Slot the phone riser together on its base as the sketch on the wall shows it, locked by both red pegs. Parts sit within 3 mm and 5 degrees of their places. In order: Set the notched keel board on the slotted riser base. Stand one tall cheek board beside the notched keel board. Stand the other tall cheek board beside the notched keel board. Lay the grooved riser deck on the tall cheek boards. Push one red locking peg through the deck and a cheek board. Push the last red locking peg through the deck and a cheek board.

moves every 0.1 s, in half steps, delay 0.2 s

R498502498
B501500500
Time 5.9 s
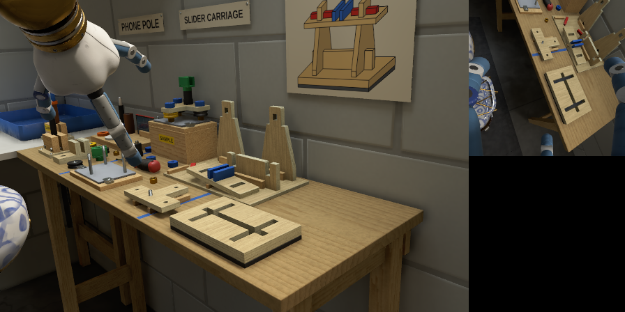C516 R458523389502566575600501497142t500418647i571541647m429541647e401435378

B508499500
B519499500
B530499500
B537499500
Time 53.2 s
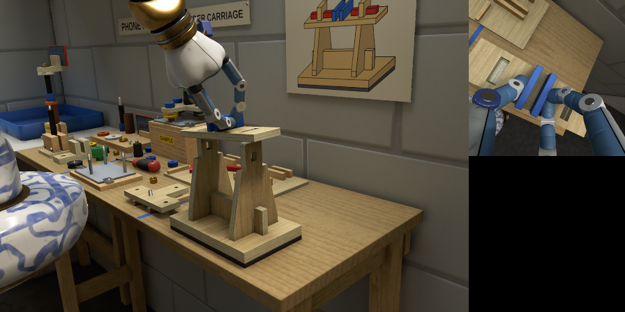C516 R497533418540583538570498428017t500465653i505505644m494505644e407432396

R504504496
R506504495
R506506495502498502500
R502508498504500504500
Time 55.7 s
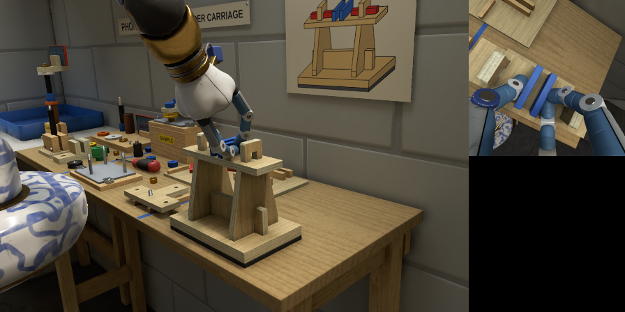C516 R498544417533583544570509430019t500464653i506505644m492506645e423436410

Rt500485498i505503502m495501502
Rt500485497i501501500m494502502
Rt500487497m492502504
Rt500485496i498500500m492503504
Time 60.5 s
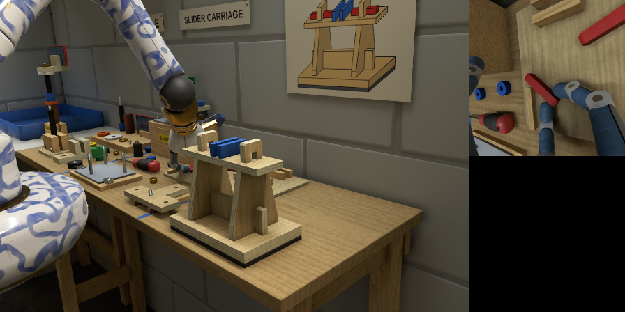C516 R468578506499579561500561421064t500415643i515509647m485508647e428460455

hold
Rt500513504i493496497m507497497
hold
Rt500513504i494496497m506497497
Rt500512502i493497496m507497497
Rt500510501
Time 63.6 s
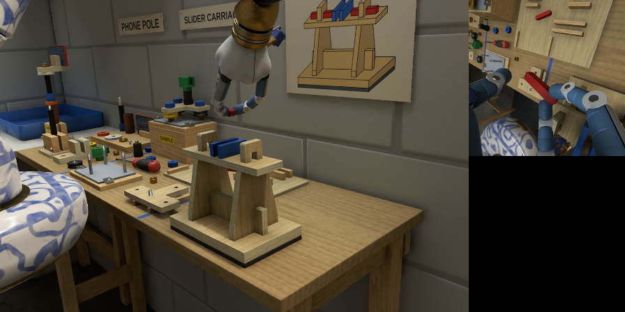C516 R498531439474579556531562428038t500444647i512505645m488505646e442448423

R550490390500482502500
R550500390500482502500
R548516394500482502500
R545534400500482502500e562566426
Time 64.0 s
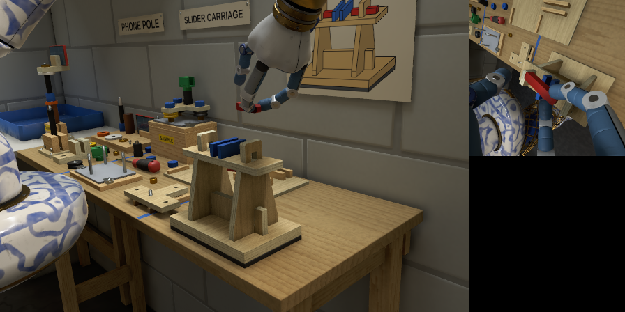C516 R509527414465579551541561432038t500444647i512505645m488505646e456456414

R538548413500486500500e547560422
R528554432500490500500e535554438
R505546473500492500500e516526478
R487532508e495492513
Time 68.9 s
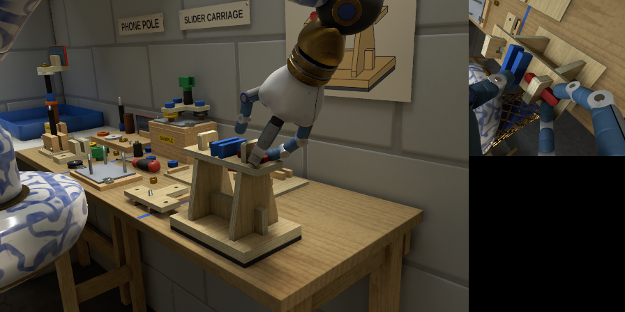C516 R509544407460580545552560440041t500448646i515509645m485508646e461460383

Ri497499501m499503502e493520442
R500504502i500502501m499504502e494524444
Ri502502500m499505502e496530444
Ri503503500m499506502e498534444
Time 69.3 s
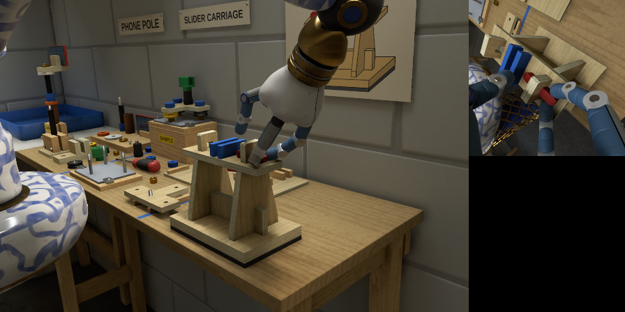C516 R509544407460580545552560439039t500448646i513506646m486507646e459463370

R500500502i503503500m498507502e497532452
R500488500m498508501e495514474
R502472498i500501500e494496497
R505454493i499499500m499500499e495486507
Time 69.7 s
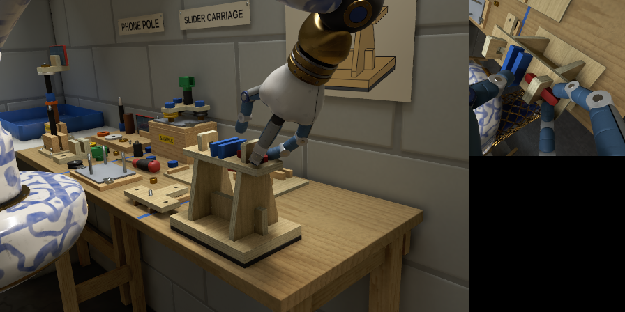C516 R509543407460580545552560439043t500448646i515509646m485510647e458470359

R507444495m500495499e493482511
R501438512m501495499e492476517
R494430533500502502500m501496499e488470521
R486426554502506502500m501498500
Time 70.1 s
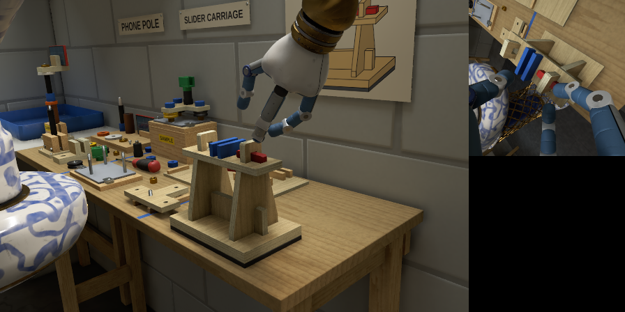C516 R510532406460580545552560439043t500448646i515509646m484512647e457468359

R482430569504514502500
R474438586506528503500
R471448596509540505500
R469464598513548507500e437446513
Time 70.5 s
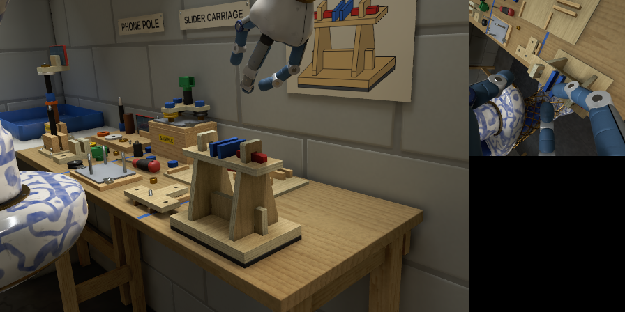C516 R507516419464579550546562436042t500448646i515508646m485509647e453460364

R471478596515554504500e429448512
R470490592514556502500
R470498590514558502500
R472506586512558501500
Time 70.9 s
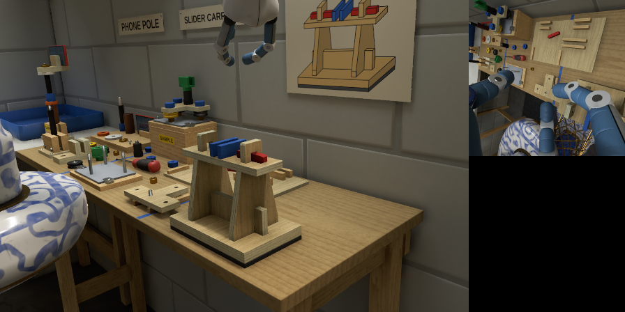C516 R500508441482573566519569430042t500448646i515508646m485509647e440448368

R473514584510558499500
R475520581510558497500e419462566
R475528579508560497500e432474556
R476534575504560500500e451482548
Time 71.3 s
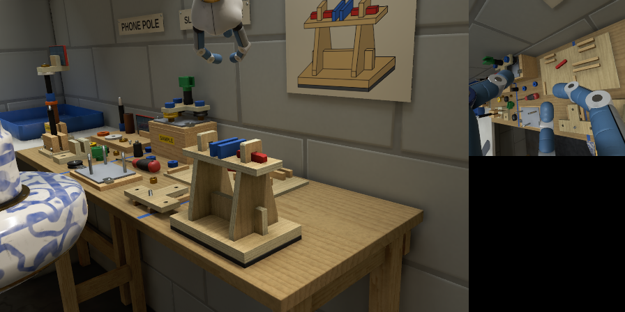C516 R494509460512567573489574434042t500448646i515508646m485509647e422437379

R480536569502556500500e473490543
R484534556500546500500
R487532546500536500500
R489528542500532500500
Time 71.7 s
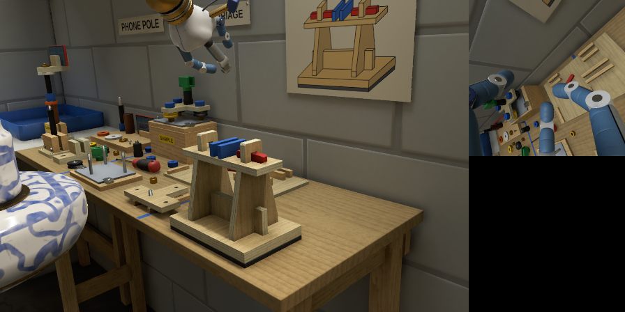C516 R490516476541566563463576446042t500448646i515508646m485509647e411433390

R490530539498532500500e542508513
R490534539498532500500e567514508
R488540540498532502500e579520521
R487540544496536502500e585530539
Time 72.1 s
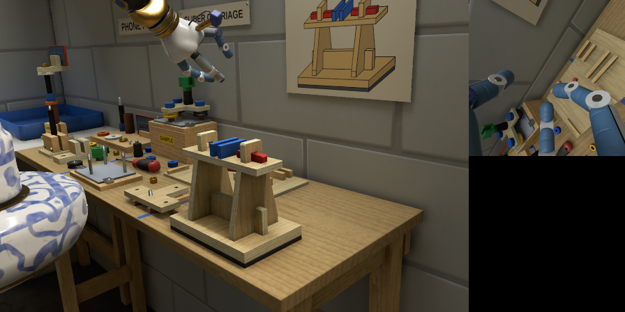C516 R488521484556566550450575457042t500448646i515508646m485509647e416433395

R486550554497544506500e601546569
R483564560495552509500e600562603
R483572560495554509500e582572621
R482574556497552508500e558578620
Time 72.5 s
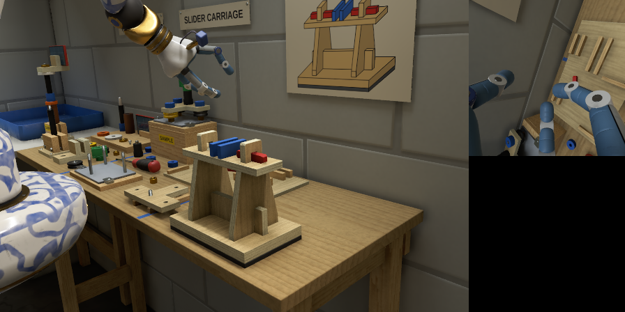C516 R485531493565569530436572474042t500448646i515508646m485509647e437441404

R485574548497550508500
R487576544499546510500
R490574539501542510500
R495572531501536508500
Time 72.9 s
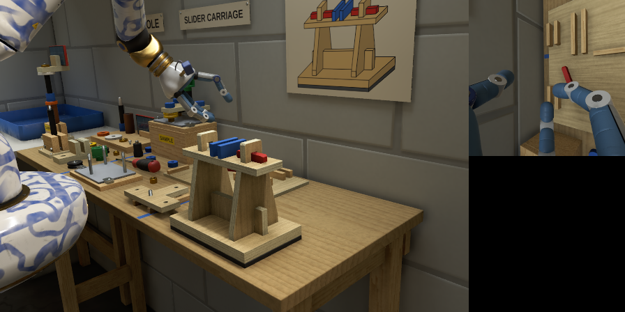C516 R482547504566575502425566499042t500448646i515508646m485509647e451458431

R506562515500522504500
R515550504500510502500
R512528499
hold
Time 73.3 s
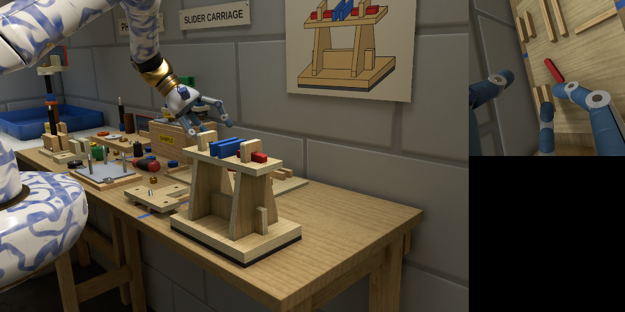C516 R481560509561578488423562516042t500448646i515508646m485509647e454473446

hold
hold
hold
R502504500
R511526495500500502500
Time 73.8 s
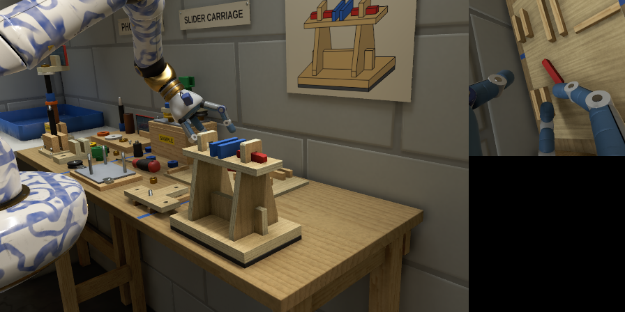C516 R483564509560579487423562517042t500448646i515508646m485509647e455475447

R521546492498502502500
R523550491498502502500e518530502
R517542494
R511530495
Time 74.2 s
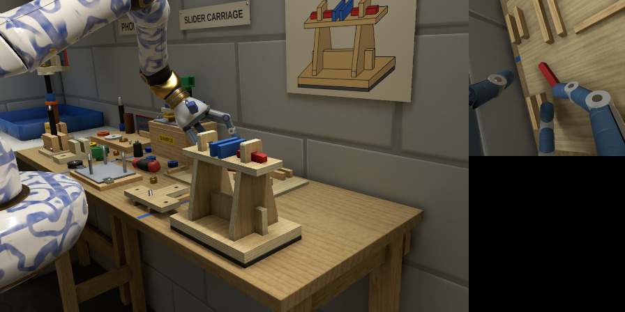C516 R486570508559579486423561517042t500448646i515508646m485509647e456478447

R506522497
R504518500
R502516500
R502510500
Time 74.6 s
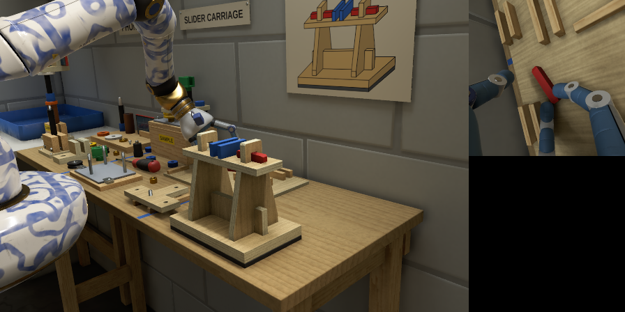C516 R488576507559579486423561517042t500448646i515508646m485509647e459483448

hold
hold
Ri497498500m503498500
Ri494497497m507496497
Ri493496497m507496497
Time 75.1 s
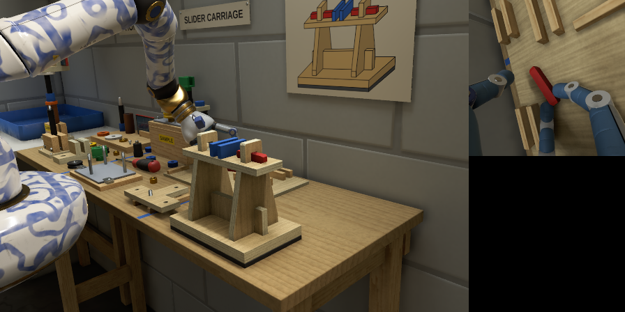C516 R489578507559579486423561517041t500448646i515508646m485509647e459484448

Ri492496496m507496496
Ri492498496m508497496
hold
hold
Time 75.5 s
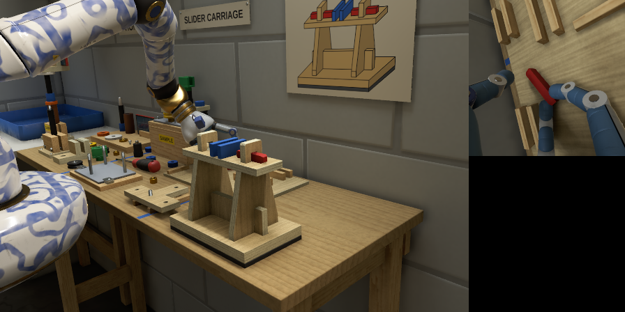C516 R489578507559579486423561517036t500448646i512504645m488506646e459484448

Ri493500497
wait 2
R498482498
R497460494500502500500
R494444483500506500500
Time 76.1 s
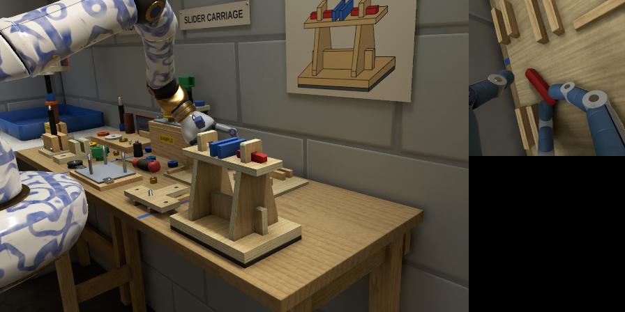C516 R489578507559579486423561517036t500448646i512504645m488505645e459484448

R488434467500510502500
R479426444502516502500
R471424427502520500500e485428439
R466426415502522500500e478428434
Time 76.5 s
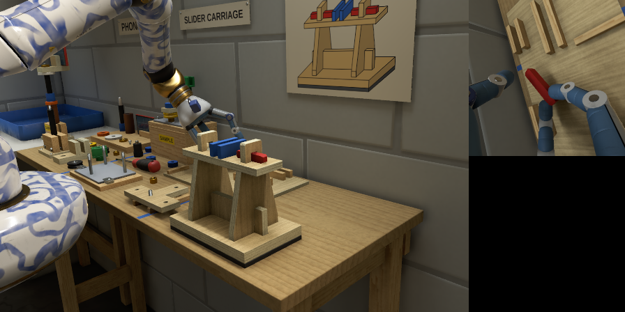C516 R487566503558580484423560521036t500448646i512504645m488505645e457475443

R466432411502524500500e470428433
R463438408502524500500e462428432
R463444402502524500500e454430431
R460452398502526502500
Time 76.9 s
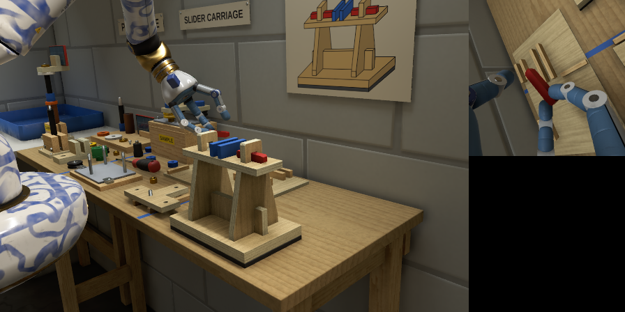C516 R480549485556580478428560534036t500448646i512504645m488505645e453459429

R460462398502526502500
R462476400500524500500
R467492405500522500500
R490508427500516502500e458476465
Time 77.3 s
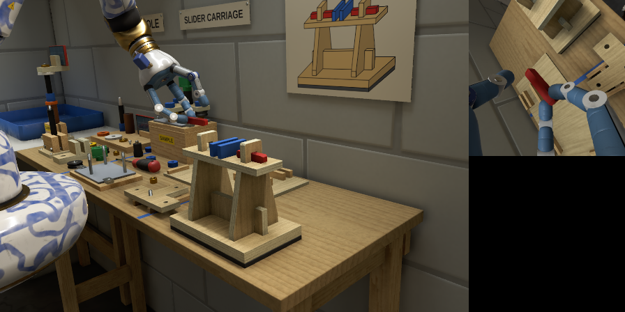C516 R472538463552581471435559548036t500448646i512504645m488505645e440444414

R511518452e489494477
R515514476
hold
hold
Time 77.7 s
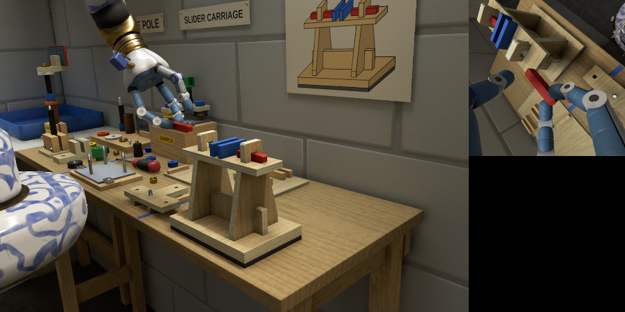C516 R469539447548581466441559555036t500448646i512504645m488505645e430438406

R500504500
R502506500
R507512493
R515520488498500500500
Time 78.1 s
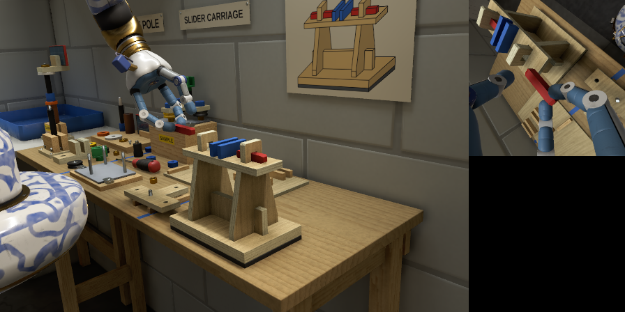C516 R470539446548581465441559555036t500448646i512504645m488505645e431438405

R519524486
R518524484498502500500
R516516482
R514508484
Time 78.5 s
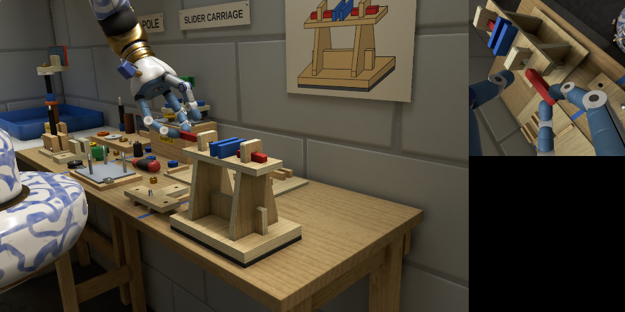C516 R473543444547581465440559554036t500448646i512504645m488505645e434439405

R514502484
R516502482
R518502480
R520502478502500500500
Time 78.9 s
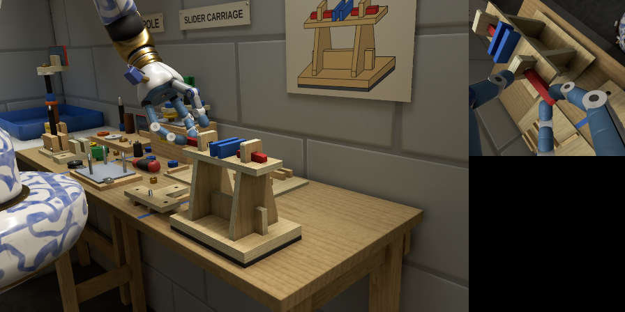C516 R476544441547580464441559555036t500448646i512504645m488505645e435440404

R520502478e488494481
R518502478502500502500e492494483
R512502484e491494489
hold
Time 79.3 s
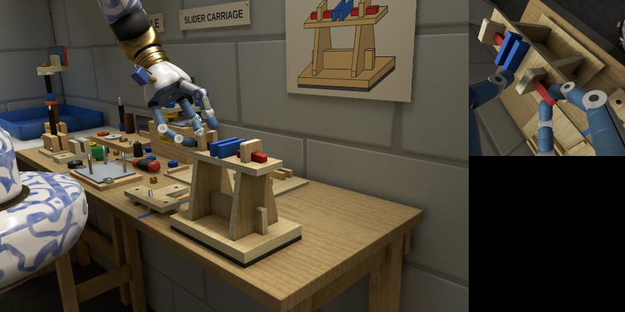C516 R481544435547581465441559555036t500448646i512504645m488505645e433439401

hold
hold
Ri503502500m497502500
hold
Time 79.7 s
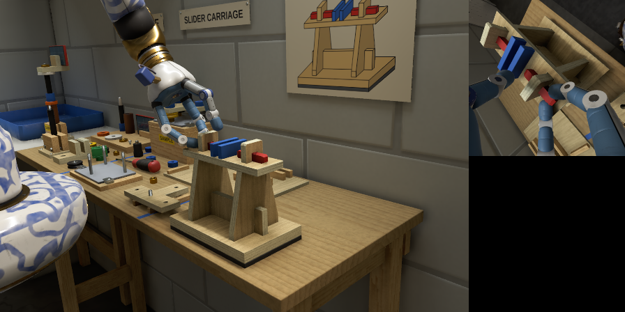C516 R482544434546581465440558556036t500448646i512504645m488505645e433438400

Ri503502499m497502499
Ri503502499m497502499
Ri502502501m499501501
Ri500502501m501501501
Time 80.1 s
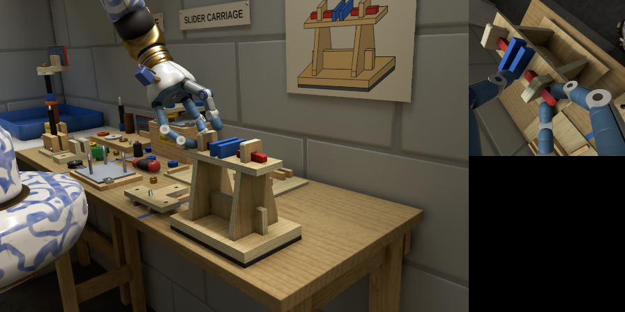C516 R482544433547581465440558556040t500448646i514506644m485507645e433438400

Ri498501501m502500501
Ri498500501m502500501
Ri496500500
Ri496500500m500501501
Ri498501501m499502501
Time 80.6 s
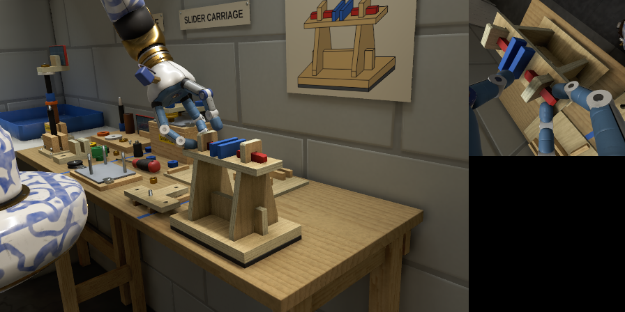C516 R482544433547581465440558556041t500448646i514508645m485508646e433438400

Ri502501502m499503501
Ri505502502m498504501
R500502500m499503501
R500492500i501501500m500501500
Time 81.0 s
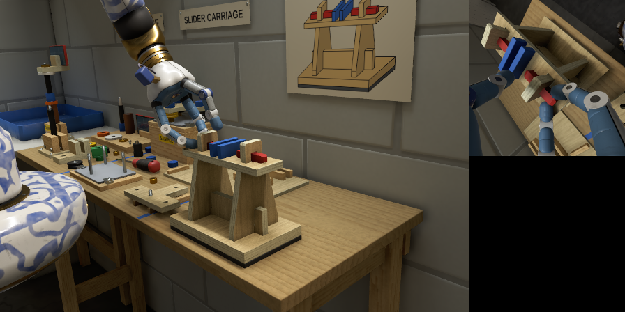C516 R482544434547581465440558556039t500448646i512507646m485508646e433438400

R500480502i498500499m500499500
R496466504t500496500i505503500m493503500
R491456507t500490500i516509500m483509500
R485446512t500486500i526515501m475514500
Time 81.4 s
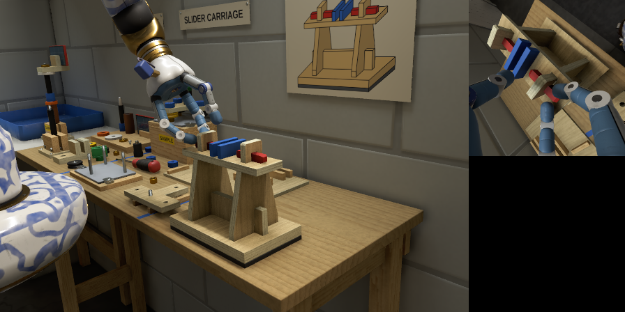C516 R482541434546581465440558556041t500448646i514508646m485509647e430437400

R481440514t500487500i526515500m476514500
R476434519t500494500
R472430521t500499500
R472428523t500503500
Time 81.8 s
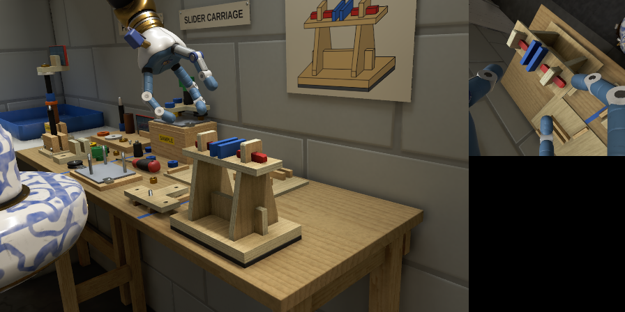C516 R478528436547581465440558556090t500432647i539523647m460523647e414433402

R474432523t500504500
R483460514500500500500t500505500
R494488503t500505500
Rt500505500
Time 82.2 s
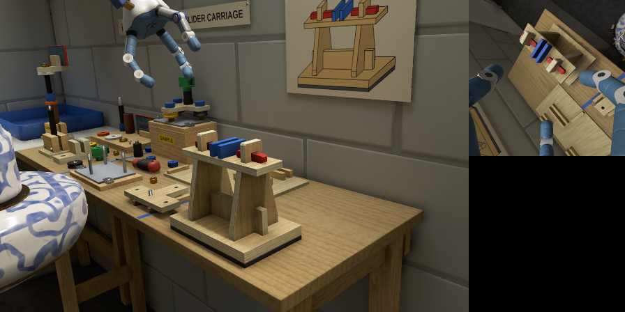C516 R472514441547581465440558555096t500435647i545526646m455526647e391432410

Rt500504500
Rt500504500
Rt500504500
Rt500505500
R502504500t500505500
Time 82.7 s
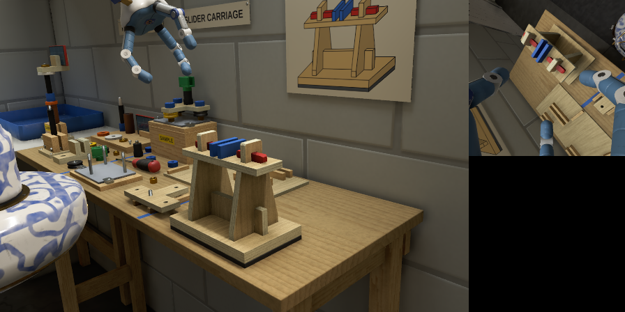C516 R472512441547581465440558555091t500443646i545526646m455526647e389433410

Rt500503500
hold
hold
hold
hold
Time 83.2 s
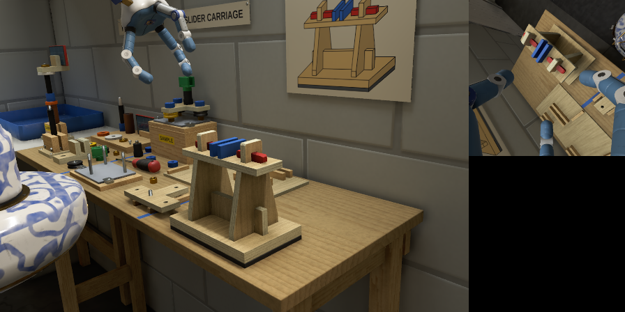C516 R472512441547581465440558555088t500447646i545526646m455526647e389433410

hold
hold
hold
hold
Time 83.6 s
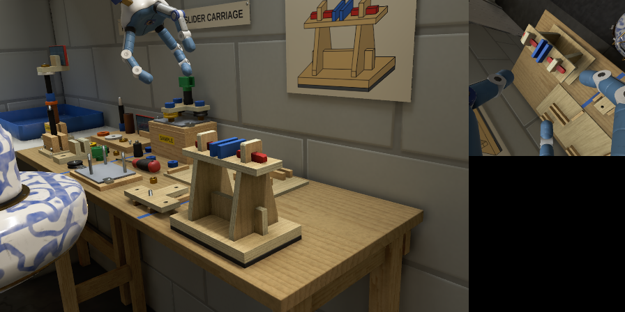C516 R472512441547581465440558555088t500447646i545526646m455526647e389433410

hold
